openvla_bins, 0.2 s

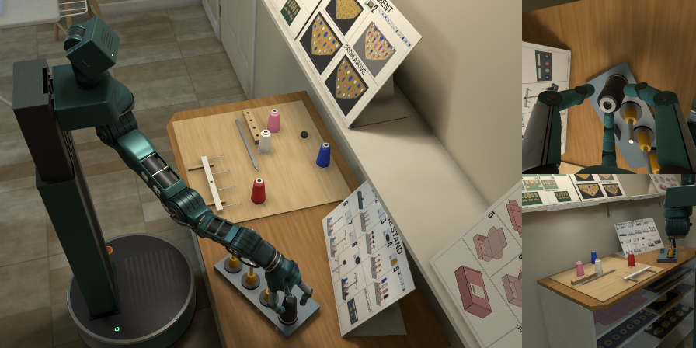R 81 348 1468, 22 74 64, -93 -3 35, 52, tips 0 -34 152, 30 17 152, -30 17 153. Base. Camera 1440, 4 -67 -74

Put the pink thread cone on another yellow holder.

131 102 120 127 124 122 92 128 127 128 129 129 128 128 128 128 128 128 128
